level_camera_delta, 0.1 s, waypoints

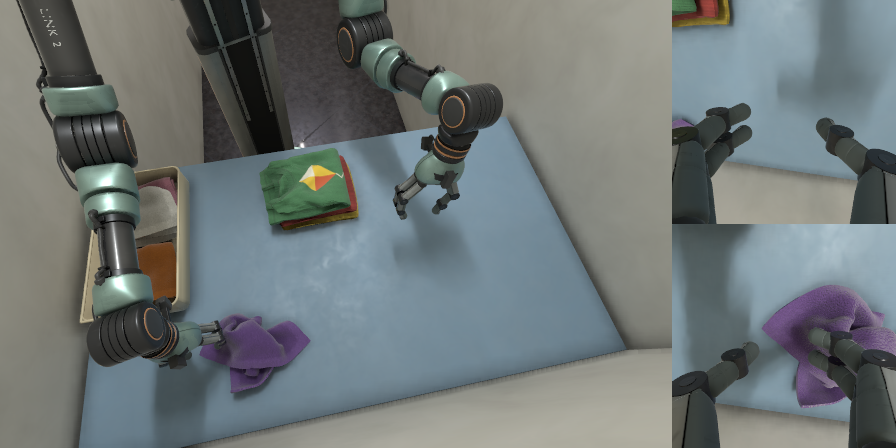R -278 697 28, 4 100 -4, 88 -2 47, 46, tips 0 -32 146, 12 31 147, -12 31 147. L 178 603 299, -12 96 -26, 98 16 11, 61, tips 0 39 146, 12 -38 147, -12 -38 147. Base. Camera 760, 0 92 40, 100 0 0

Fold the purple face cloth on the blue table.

R501505501500500499497t500503500i500498500m500498500 L501500500500500500501t500500500i500500500m500500500 B500500500
